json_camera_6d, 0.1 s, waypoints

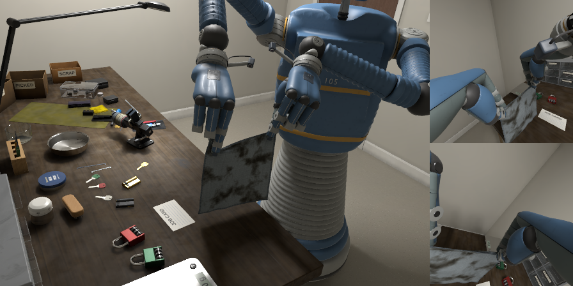R -2 8 1012, -12 96 24, 7 25 -97, 0, tips 23 62 199, 31 82 200, 11 72 102, -18 68 90. L 170 -31 1106, -45 87 19, -7 -25 97, 0, tips 23 -61 198, 32 -83 200, 11 -72 101, -19 -69 90. Camera 763, 6 -87 -49
{"right": {"position": [-0.002, 0.008, 1.012], "rotation": [0.990, 0.103, 0.098, 0.070, 0.252, -0.965], "gripper": 0.000, "thumb": [0.023, 0.062, 0.199], "index": [0.031, 0.082, 0.200], "middle": [0.011, 0.072, 0.102], "ring": [-0.018, 0.068, 0.090]}, "left": {"position": [0.170, -0.031, 1.106], "rotation": [-0.891, -0.418, -0.175, -0.073, -0.249, 0.966], "gripper": 0.000, "thumb": [0.023, -0.061, 0.198], "index": [0.032, -0.083, 0.200], "middle": [0.011, -0.072, 0.101], "ring": [-0.019, -0.069, 0.090]}}

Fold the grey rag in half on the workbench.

{"right": {"position": [0.006, 0.015, 1.008], "rotation": [0.990, 0.101, 0.098, 0.070, 0.249, -0.966], "gripper": 0.000, "thumb": [0.030, 0.099, 0.185], "index": [0.037, 0.049, 0.185], "middle": [0.011, 0.072, 0.102], "ring": [-0.018, 0.069, 0.091]}, "left": {"position": [0.167, -0.037, 1.112], "rotation": [-0.892, -0.419, -0.172, -0.069, -0.249, 0.966], "gripper": 0.000, "thumb": [0.030, -0.093, 0.185], "index": [0.038, -0.050, 0.185], "middle": [0.011, -0.072, 0.102], "ring": [-0.018, -0.068, 0.090]}}
